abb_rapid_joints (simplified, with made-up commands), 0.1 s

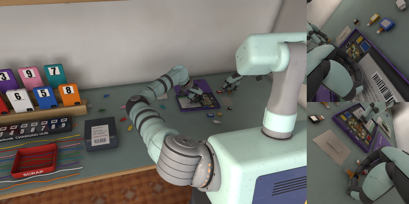R joints 88 65 -74 72 148 -74 -46, 620 -233 11, 0 1 -100, 14 99 1, 4, tips 15 27 91, 15 50 92, 5 37 53. L joints 88 34 -62 73 122 -75 -23, 578 -26 1, 0 -1 -100, 7 100 -1, 0, tips 15 -35 86, 16 -46 87, 6 -36 60. Torso joints 127. Base. Camera -176 375 683, 75 -18 -63, -23 -97 1
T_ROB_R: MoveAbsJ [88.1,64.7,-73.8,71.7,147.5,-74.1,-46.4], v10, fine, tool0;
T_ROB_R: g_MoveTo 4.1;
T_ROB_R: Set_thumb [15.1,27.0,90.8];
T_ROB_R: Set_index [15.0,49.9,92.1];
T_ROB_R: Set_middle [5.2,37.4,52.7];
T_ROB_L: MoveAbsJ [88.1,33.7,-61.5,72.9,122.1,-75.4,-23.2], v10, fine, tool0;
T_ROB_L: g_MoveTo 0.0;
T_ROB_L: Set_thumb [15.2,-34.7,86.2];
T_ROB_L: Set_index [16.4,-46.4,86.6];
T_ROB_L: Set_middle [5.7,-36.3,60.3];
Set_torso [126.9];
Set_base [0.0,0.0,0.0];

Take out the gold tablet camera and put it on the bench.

T_ROB_R: MoveAbsJ [87.6,63.7,-73.9,70.5,147.2,-74.4,-46.7], v100, fine, tool0;
T_ROB_R: g_MoveTo 0.0;
T_ROB_R: Set_thumb [16.2,43.3,81.1];
T_ROB_R: Set_index [19.0,33.5,80.8];
T_ROB_R: Set_middle [5.2,37.4,52.6];
T_ROB_L: MoveAbsJ [87.3,33.4,-61.9,72.4,121.3,-75.1,-24.0], v80, fine, tool0;
T_ROB_L: g_MoveTo 1.0;
T_ROB_L: Set_thumb [15.1,-29.9,90.0];
T_ROB_L: Set_index [15.3,-50.1,91.5];
T_ROB_L: Set_middle [5.6,-36.4,60.0];
Set_torso [126.0];
Set_base [-0.1,0.1,0.0];
